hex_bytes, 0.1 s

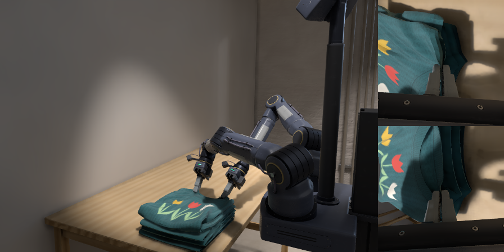R 154 524 1341, -54 69 -48, 35 70 62, 3. L 32 522 1409, -33 79 -51, 32 60 73, 3. Base. Camera 604, 0 16 99, 100 0 0

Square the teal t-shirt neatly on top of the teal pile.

8017EA8008077FD804E227FF7EC8057F57FA804E0E800800800
